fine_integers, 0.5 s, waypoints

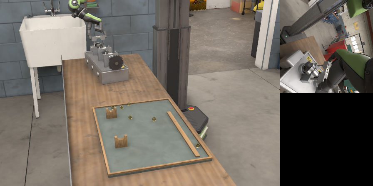R 254 -623 1037, 50 3 -87, -6 100 0, 51, tips 15 3 125, 15 94 126, 6 46 63, -10 43 56. Base. Camera 2120 -957 1562, -86 27 -43, 31 95 -1
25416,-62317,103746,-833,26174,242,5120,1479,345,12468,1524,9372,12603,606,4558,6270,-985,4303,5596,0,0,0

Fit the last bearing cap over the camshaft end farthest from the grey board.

25352,-62419,103403,-617,26177,189,3574,1566,1627,12476,1581,8157,12713,608,4560,6262,-984,4311,5598,-6,0,2
